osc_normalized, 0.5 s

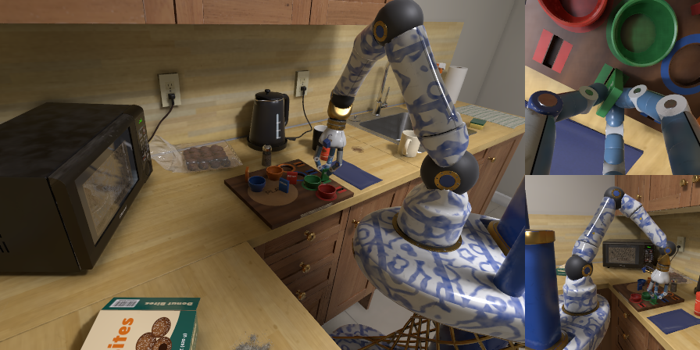R 311 -276 52, 6 16 -99, 71 -70 -7, 4, tips 0 -14 146, 6 6 143, -6 6 143. Base. Camera 364 668 543, 15 -86 -49, -98 -20 4

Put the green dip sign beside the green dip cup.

[-0.004, -0.008, -0.040, -0.111, 0.109, 0.000, 1.00, 0.000, 0.000, 0.000, 0.000, 0.000, 0.000, 0.000, 0.000, 0.000, 0.000, 0.000, 0.000]
